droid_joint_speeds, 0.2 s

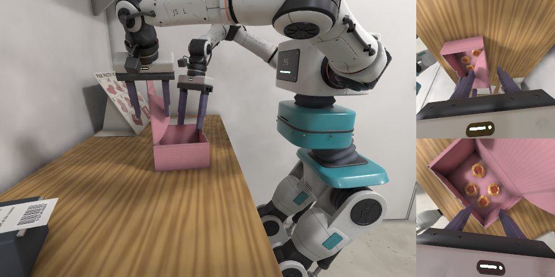R joints 123 14 -120 96 -64 58 21, 474 -6 91, 16 15 -98, 75 -66 2, 81. L joints 115 42 -111 73 136 -74 -59, 563 175 169, 6 -53 -85, 99 12 0, 66. Torso joints 276. Base. Camera 422 812 290, -2 -95 -30, -100 2 -1

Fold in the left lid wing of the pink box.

[0.00, 0.00, 0.00, 0.00, 0.00, 0.00, 0.00, 0.36, 0.30, 0.45, -0.10, 0.63, -0.30, -0.06, 0.26, 0.44, 0.000, 0.000, 0.000, 0.00]
